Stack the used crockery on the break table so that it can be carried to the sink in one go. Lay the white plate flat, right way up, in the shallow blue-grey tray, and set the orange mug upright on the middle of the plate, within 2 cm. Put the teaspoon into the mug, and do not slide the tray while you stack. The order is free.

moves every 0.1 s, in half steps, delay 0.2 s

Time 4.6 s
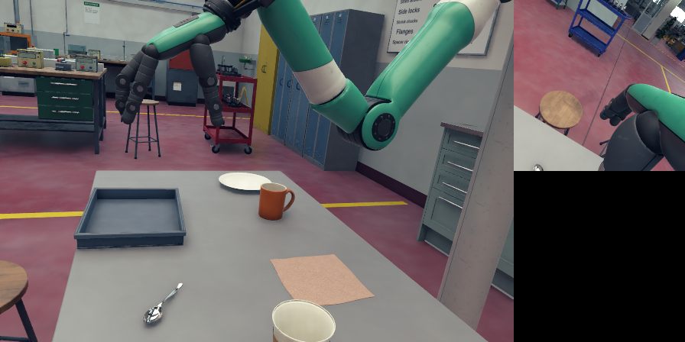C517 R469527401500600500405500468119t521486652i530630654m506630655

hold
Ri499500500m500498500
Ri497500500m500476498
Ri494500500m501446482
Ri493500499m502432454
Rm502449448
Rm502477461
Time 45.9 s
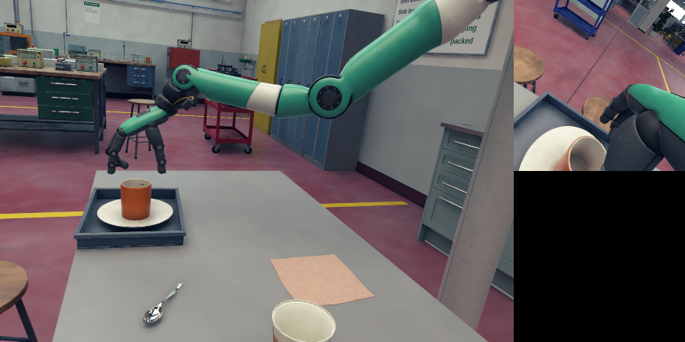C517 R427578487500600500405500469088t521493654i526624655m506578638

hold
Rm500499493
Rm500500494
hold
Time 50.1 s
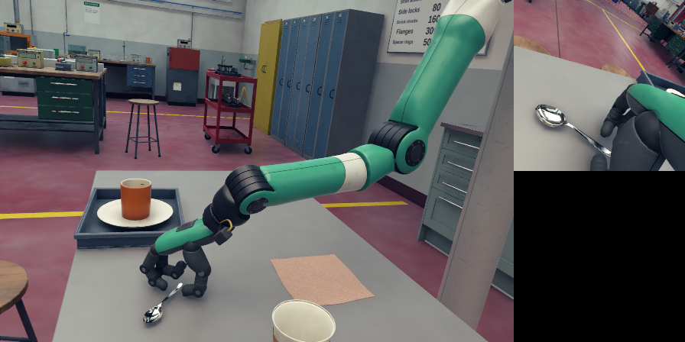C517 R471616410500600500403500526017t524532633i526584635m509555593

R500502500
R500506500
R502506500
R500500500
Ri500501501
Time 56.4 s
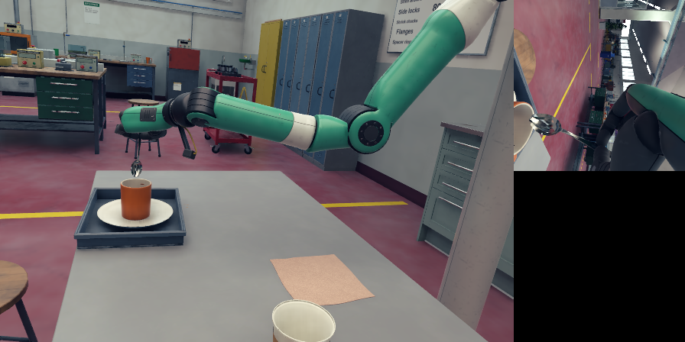C517 R426558494470547583405485474000t524545634i528565635m509555584

hold
R498514498497500503500
R498530498495500503500
R498546500
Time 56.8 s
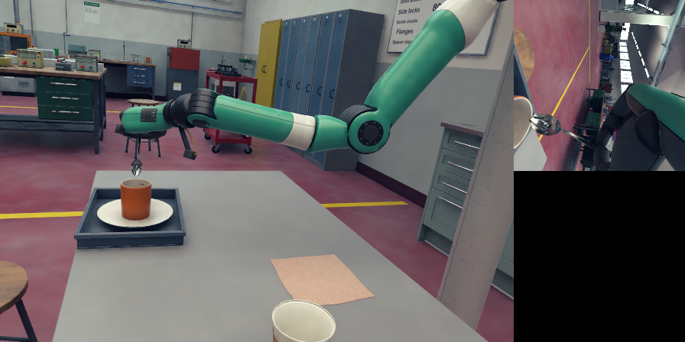C517 R425558495468546583405485472000t524545634i528565635m509555584

R498556500
R500558500
R500556500
R500554500
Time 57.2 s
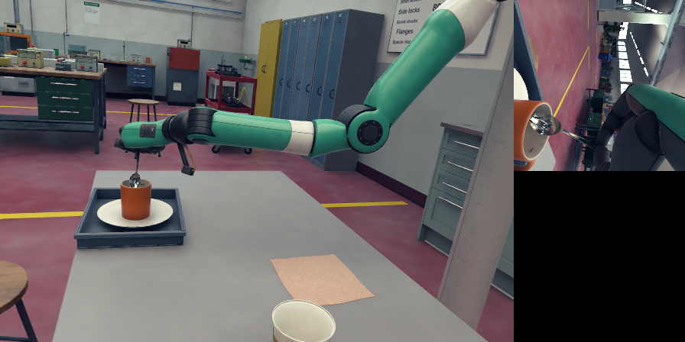C517 R425569495468547582405483473000t524545634i528565635m509555584

R500548500
R500536498
R500524500
R500520500
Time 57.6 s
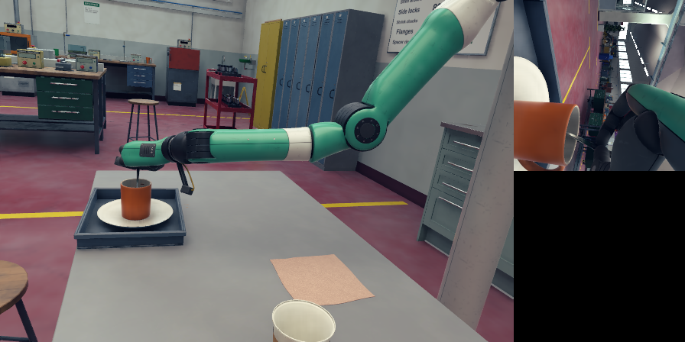C517 R425580495468547582405483473000t524545634i528565635m509555584

R500520500
hold
R500502500
hold
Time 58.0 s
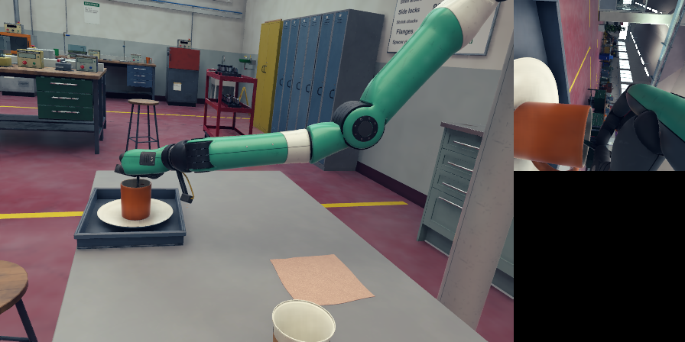C517 R425585495468547582405483473000t524545633i528565636m509555584

R500500500
Rt501503498
Rt500501500i500499500
Rt500499500i500501500
Rt500498500i500502500
Rt500497500i500503500
Rt500497500i500503500
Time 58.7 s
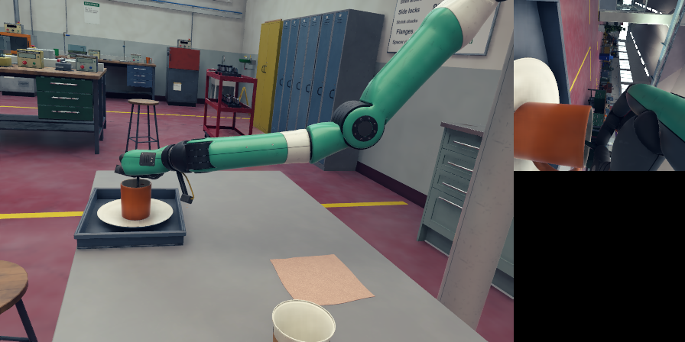C517 R425585494468547582405483473000t524545634i528565636m509555584

Rt500495500i499508500m500500503
Rt500490500i498513500m500500506
Rt500486501i497516500m500500507
Rt500486501i498515500m500500505
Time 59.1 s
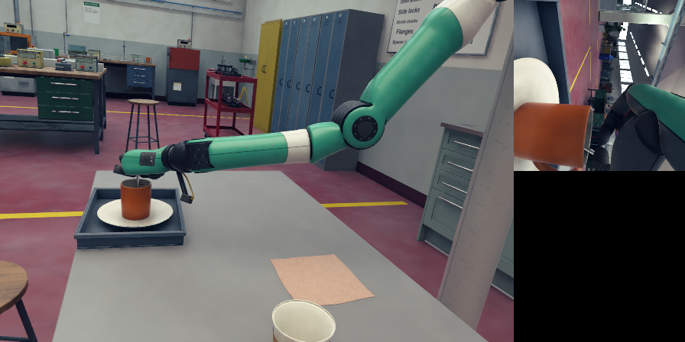C517 R425585494468547582405483473000t524542634i528570636m509555584

Rt500492501m500500503
Rt500497499m500500502
Rt500500499
hold
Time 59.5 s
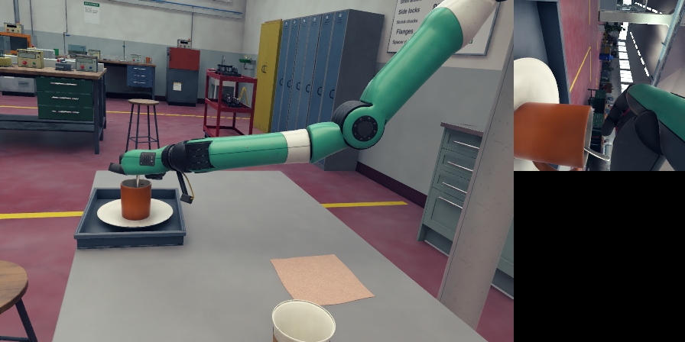C517 R425585494468547582405483473024t524527635i525588636m509554591

R500498498
R504486489
R509474479
R511468476
R511466476498502500500
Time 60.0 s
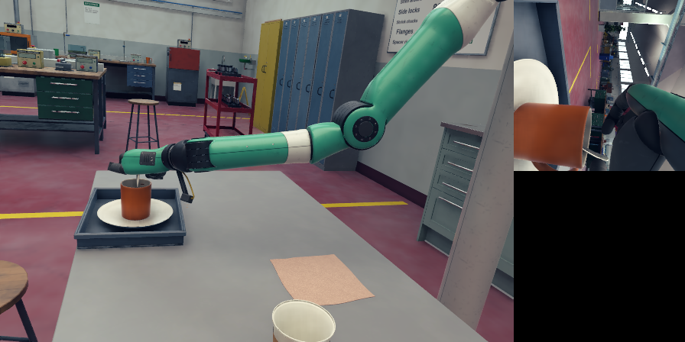C517 R425584493468547582405483473025t524527634i525589636m509554593

R510462473
R510458472
R513446470
R513430468
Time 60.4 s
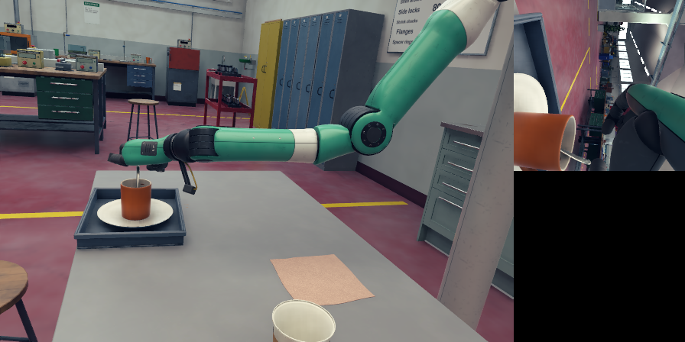C517 R428576488468548582405483473025t524527634i525589636m509554593

R513422466
R513424468
R510440473
R506458483
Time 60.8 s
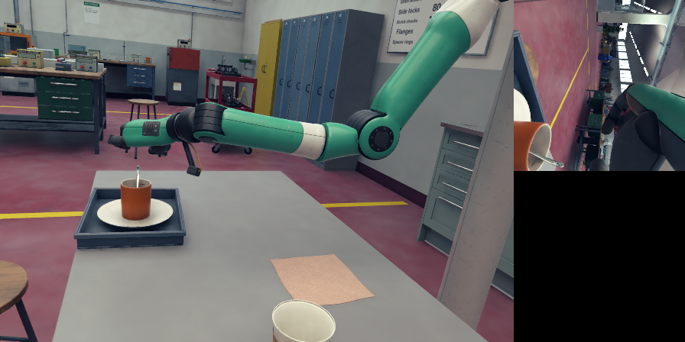C517 R431561481468548582405483473025t524527634i525589636m509554593

R502478492
hold
R500500500
hold
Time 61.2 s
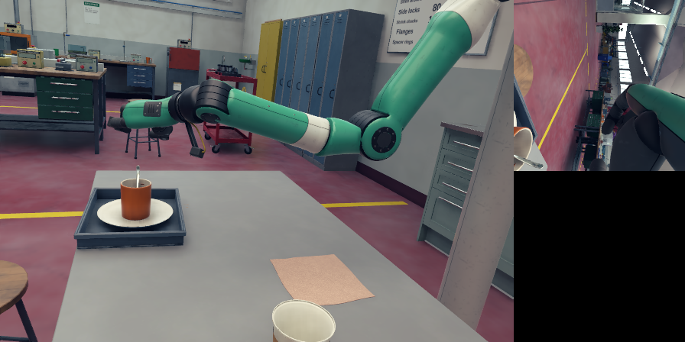C517 R432552476468548582405483473025t524527634i525589636m509554593

hold
hold
hold
hold
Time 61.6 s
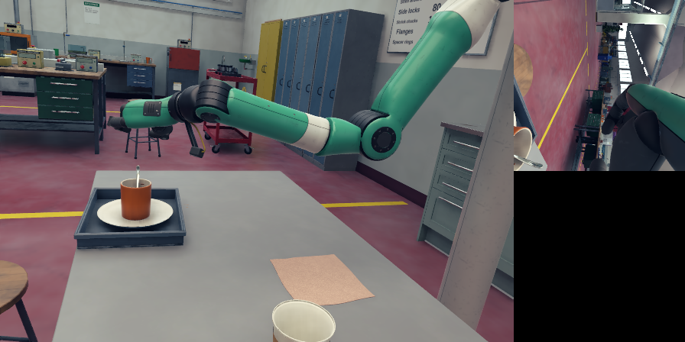C517 R432552476468548582405483473025t524527634i525589636m509554593

hold
hold
hold
hold
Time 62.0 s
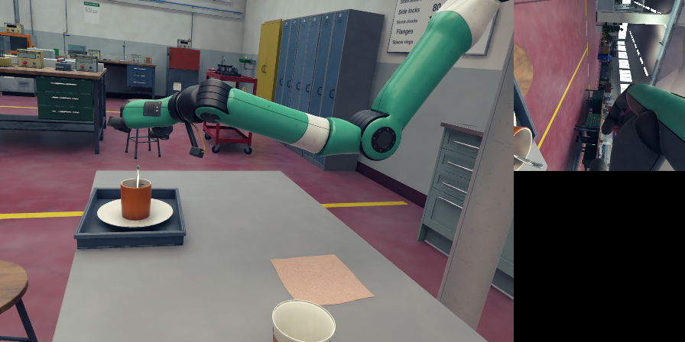C517 R432552476469548582405483473025t524527634i525589636m509554593

done
